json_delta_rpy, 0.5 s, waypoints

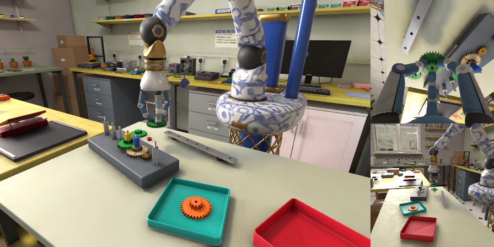R 473 -142 101, 0 0 -100, 99 -12 0, 21, tips 0 -18 146, 16 9 146, -16 9 146. Camera 945 296 327, -77 -53 -36, -57 82 1

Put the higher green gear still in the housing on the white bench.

{"arm": {"position": {"x": -10.4, "y": 6.0, "z": -76.3}, "rotation": {"roll": 0.1, "pitch": 0.4, "yaw": -2.5}, "grip": 0.04, "thumb": {"thumb_x": 0.0, "thumb_y": 10.0, "thumb_z": -4.7}, "index": {"index_x": -12.0, "index_y": -8.2, "index_z": -6.3}, "middle": {"middle_x": 12.5, "middle_y": -6.4, "middle_z": -6.5}}}
